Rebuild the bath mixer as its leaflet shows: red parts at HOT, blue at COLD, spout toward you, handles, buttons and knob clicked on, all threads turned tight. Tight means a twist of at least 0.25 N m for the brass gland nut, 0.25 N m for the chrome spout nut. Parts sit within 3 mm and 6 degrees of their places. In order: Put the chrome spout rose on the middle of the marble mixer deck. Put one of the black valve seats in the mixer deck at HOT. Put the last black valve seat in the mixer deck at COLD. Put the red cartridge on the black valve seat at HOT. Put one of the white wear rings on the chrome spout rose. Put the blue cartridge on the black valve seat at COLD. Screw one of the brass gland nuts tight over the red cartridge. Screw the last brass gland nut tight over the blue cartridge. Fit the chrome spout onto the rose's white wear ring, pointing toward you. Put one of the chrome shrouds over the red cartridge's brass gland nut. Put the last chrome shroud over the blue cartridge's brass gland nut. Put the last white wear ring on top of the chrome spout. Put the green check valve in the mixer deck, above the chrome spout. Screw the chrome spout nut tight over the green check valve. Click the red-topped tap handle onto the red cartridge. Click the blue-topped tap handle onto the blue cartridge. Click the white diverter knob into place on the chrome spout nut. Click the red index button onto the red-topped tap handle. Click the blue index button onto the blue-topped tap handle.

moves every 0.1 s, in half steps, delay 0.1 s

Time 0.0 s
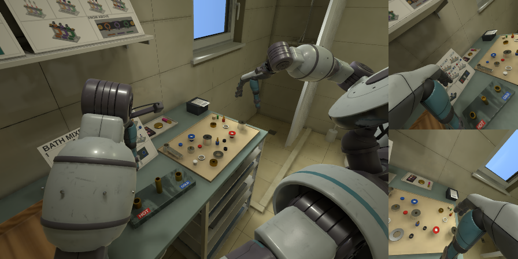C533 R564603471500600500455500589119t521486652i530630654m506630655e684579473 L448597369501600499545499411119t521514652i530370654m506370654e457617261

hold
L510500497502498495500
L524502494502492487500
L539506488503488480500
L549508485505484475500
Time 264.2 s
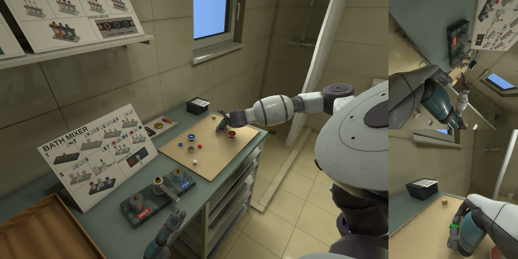C533 R536672510450583525544500590001t525542633i527572636m509554593e660597454 L485631335551447568502422437119t521514652i530370654m506370654e522705211

Rt500501499i500499499m500500497
Rm500499496
Rt500503499i500497499m500499496
Rm500500496
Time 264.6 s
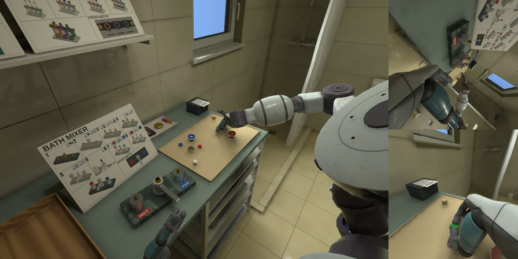C533 R536672510450583525544500590001t524542633i527571635m509554590e660597454 L485631335551447568502422437119t521514652i530370654m506370654e522705211

hold
Rt500502500m500501497
hold
R500496500
R500486500
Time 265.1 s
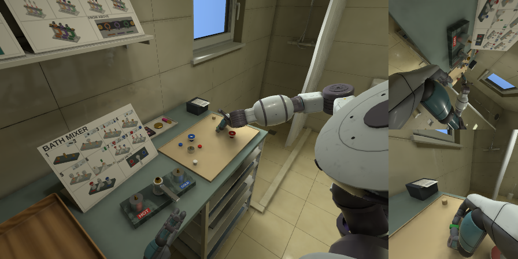C533 R536672510450583525544500590000t524542633i527571636m509555586e660597454 L485631335551447568502422437119t521514652i530370654m506370654e522705211

R500480500499500498500
R498478501496500493500
R496482502491500484500
R493484504488500473500e459470508 Le500500500
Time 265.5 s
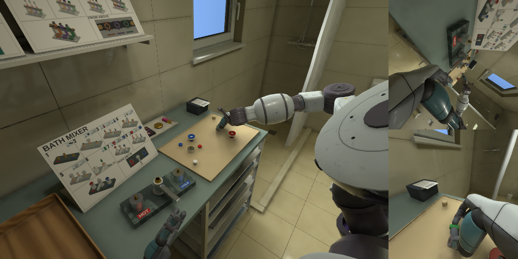C533 R536668510452585524544500590000t524542633i527571636m509555585e659595455 L485631335551447568502422437119t521514652i530370654m506370654e522705211

R493486504484500466500e445466511
R493484504483500464500e436466512
R495484503483500464500
R492486502483500464500
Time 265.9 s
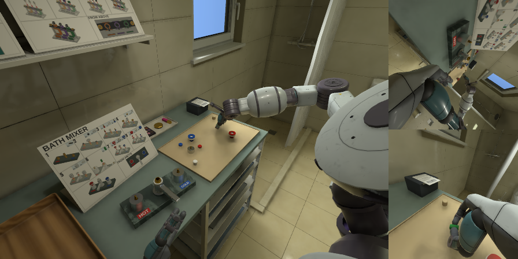C533 R536666511472595513544500590000t524542633i527571636m509555585e647589457 L485631335551447568502422437119t521514652i530370654m506370654e522705211

R492486502483500464500
R492488502484500461500
R493488504485500463500e420476502
R490488503483500464500e416474500
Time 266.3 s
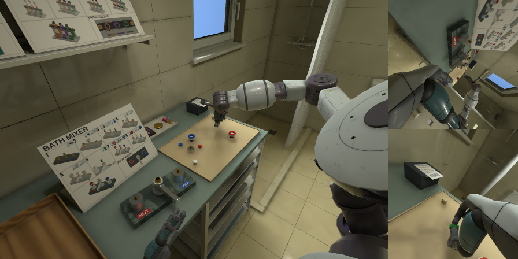C533 R536663511497600501544500590000t524542633i527571636m509555585e633585458 L485631335551447568502422437119t521514652i530370654m506370654e522705211

R491488505483500464500
R493490504485500463500
R493492504485500463500
R492492502485500463500
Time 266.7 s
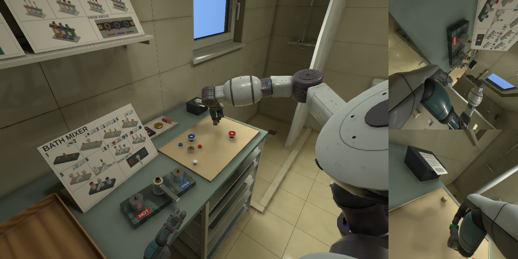C533 R535661511522597489544500590000t524542633i527571636m509555585e616582458 L485631335551447568502422437119t521514652i530370654m506370654e522705211

R491494500483500464500
R488496499483500464500
R486502499485500463500e403508480
R486510499485498463500e404516477
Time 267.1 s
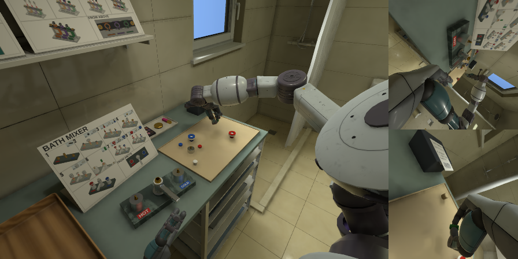C533 R534659511545586477544501590000t524542633i527571636m509555585e598583455 L485631335551447568502422437119t521514652i530370654m506370654e522704211

R489514501485498463500e407526475
R495516503483500464500e412534472
R496518502484500466500e411536470
R496516500487498466500e413530465
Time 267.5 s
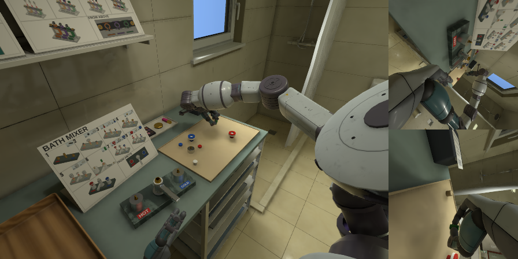C533 R534661510565569467545501590000t524542633i527571636m509555585e579589450 L485631335551447568502422437119t521514652i530370654m506370654e522705211

R496516500490498473500e427524466
R496514500
R500514500
hold
